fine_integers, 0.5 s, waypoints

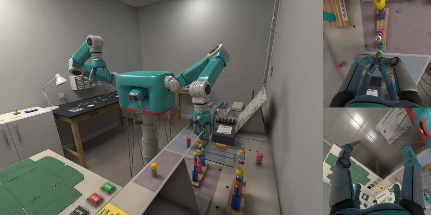R 349 -60 398, 0 0 -100, 0 100 0, 126, tips 0 -73 123, 72 0 123, 0 72 123, -72 0 123. L 322 559 162, 0 11 -99, 73 -68 -8, 10, tips 0 12 123, 11 0 124, 0 -11 124, -12 0 123. Base. Camera 935 734 496, -80 -52 -29, -53 85 -5
34919,-6042,39770,-1,-31400,-5,12610,0,-7256,12322,7238,0,12328,0,7238,12328,-7238,0,12328,32244,55943,16208,-27909,-11987,-743,950,0,1151,12279,1119,0,12380,0,-1139,12381,-1159,0,12325,0,0,0

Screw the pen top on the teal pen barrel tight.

34922,-6025,39772,0,-31406,-4,12610,0,-7253,12323,7235,0,12329,0,7235,12329,-7235,0,12329,32218,55934,16103,-27909,-11986,-738,2432,0,1796,12279,1944,0,12371,0,-1964,12370,-1889,0,12321,2,1,0
